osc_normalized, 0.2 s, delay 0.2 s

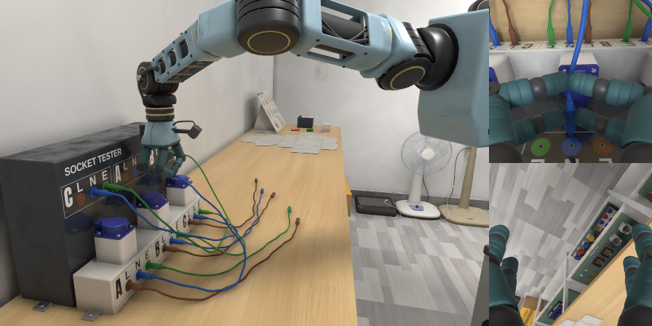R 345 -249 358, 0 0 -100, 0 100 0, 112, tips 19 -66 131, 19 66 131, -19 66 131, -19 -66 131. L 273 653 176, 0 0 -100, -85 53 0, 0, tips 19 5 108, 19 -7 109, -19 -11 107, -19 10 107. Base. Camera -498 688 416, 93 -27 -26, -27 -96 0

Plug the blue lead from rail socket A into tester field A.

[0.000, 0.000, 0.000, 0.000, 0.000, 0.000, -1.00, 0.000, 0.000, 0.000, 0.000, 0.000, 0.000, 0.000, 0.000, 0.000, 0.000, 0.000, 0.000, 0.014, 0.023, 0.004, -0.010, 0.017, 0.001, 1.00, 0.000, 0.000, 0.000, 0.000, 0.000, 0.000, 0.000, 0.000, 0.000, 0.000, 0.000, 0.000, 0.000, 0.000, 0.000]
